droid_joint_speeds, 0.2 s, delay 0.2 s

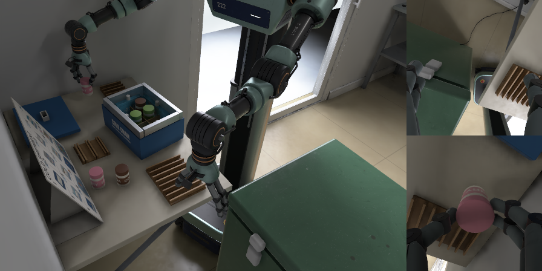R joints -4 53 72 56 -75 64, 373 -599 967, 0 0 -100, 20 -98 0, 39, tips 0 -28 145, 12 28 146, -12 28 147. L joints 51 0 47 0 -97 90, 657 237 1086, 0 0 -100, 0 -100 0, 126, tips 0 75 145, 12 -74 147, -12 -74 147. Torso joints 942. Base. Camera 1144 537 1806, -64 -40 -66, -58 81 7

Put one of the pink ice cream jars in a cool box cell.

[-0.01, 0.00, 0.00, 0.01, 0.00, 0.00, 0.81, 0.000, 0.000, 0.000, 0.000, 0.000, 0.000, 0.000, 0.000, 0.000, -0.01, 0.00, 0.01, 0.00, -0.01, 0.00, 0.00, 0.000, 0.000, 0.000, 0.000, 0.000, 0.000, 0.000, 0.000, 0.000, 0.000, -0.011, -0.011, 0.09]
